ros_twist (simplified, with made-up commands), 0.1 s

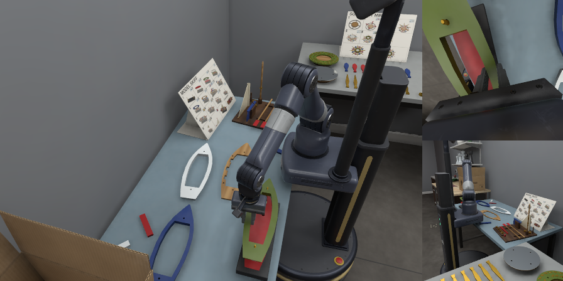R 262 463 875, 0 0 -100, 100 1 0, 21. Base. Camera 182 1120 1788, 22 -74 -64, -97 -26 -4

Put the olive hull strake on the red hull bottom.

twist: {linear: {x: 0.000, y: 0.000, z: -0.030}, angular: {x: 0.00, y: 0.00, z: 0.00}}
gripper: {position: 0.000}
cmd_vel: {linear: {x: 0.000, y: 0.000}, angular: {z: 0.00}}
